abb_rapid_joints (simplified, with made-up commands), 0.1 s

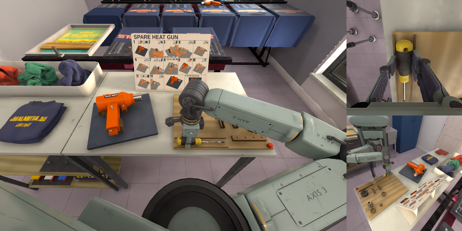R joints 58 95 -81 142 -80 92 -25, 516 68 37, 0 -1 -100, 94 33 0, 33. Torso joints 610. Base. Head 20 50. Camera 228 26 535, 60 22 -77, 34 -94 0
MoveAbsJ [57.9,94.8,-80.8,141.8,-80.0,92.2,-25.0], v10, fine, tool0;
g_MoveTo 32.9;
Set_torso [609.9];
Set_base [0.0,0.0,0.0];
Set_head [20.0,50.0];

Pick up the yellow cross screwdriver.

MoveAbsJ [57.9,94.7,-80.9,141.9,-80.1,92.2,-25.0], v10, fine, tool0;
g_MoveTo 28.9;
Set_base [-0.1,-0.1,0.0];
